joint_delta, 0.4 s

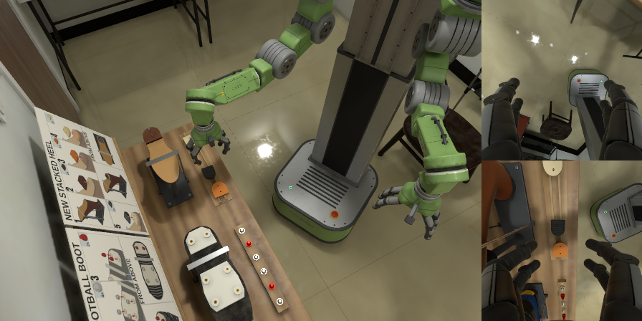R joints 10 -9 72 42 131 133 -31, 518 -273 915, 0 0 -100, -89 46 0, 74, tips 19 -45 146, 18 45 146, -18 45 146, -18 -45 147. L joints 22 -40 96 60 67 -156 135, 398 326 987, 0 0 -100, 0 -100 0, 126, tips 18 74 147, 18 -74 147, -18 -74 147, -18 74 147. Torso joints 746. Base. Camera 971 230 1922, -41 -34 -85, -60 80 -3

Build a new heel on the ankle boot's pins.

R437563341491603330680501t500500500i500500500m500500500r500499500 L500499502499501499501500 B500500500
